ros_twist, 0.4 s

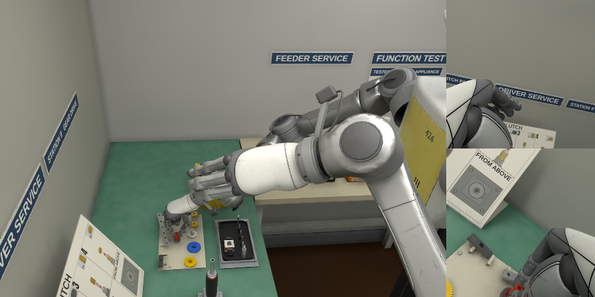R 737 -89 851, 7 1 -100, 99 13 7, 0, tips 17 39 134, 18 60 136, 7 47 73, -11 44 65. L 587 266 1394, 34 -66 -67, -90 -43 -3, 104, tips 9 10 133, 25 -112 135, 7 -113 135, -11 -113 131. Camera 600 762 1776, 0 -83 -56, -100 -2 4

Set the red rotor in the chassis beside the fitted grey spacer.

right_twist: {linear: {x: -0.001, y: 0.002, z: 0.032}, angular: {x: 0.00, y: 0.00, z: 0.00}}
right_gripper: {position: 0.001}
right_thumb: {thumb_x: 0.000, thumb_y: 0.000, thumb_z: 0.000}
right_index: {index_x: 0.000, index_y: 0.000, index_z: 0.000}
right_middle: {middle_x: 0.000, middle_y: 0.001, middle_z: -0.011}
right_ring: {ring_x: 0.000, ring_y: 0.002, ring_z: -0.007}
left_twist: {linear: {x: 0.000, y: 0.000, z: 0.000}, angular: {x: 0.00, y: 0.00, z: 0.00}}
left_gripper: {position: 0.104}
left_thumb: {thumb_x: 0.000, thumb_y: 0.000, thumb_z: 0.000}
left_index: {index_x: 0.000, index_y: 0.000, index_z: 0.000}
left_middle: {middle_x: 0.000, middle_y: 0.000, middle_z: 0.000}
left_ring: {ring_x: 0.000, ring_y: 0.000, ring_z: 0.000}
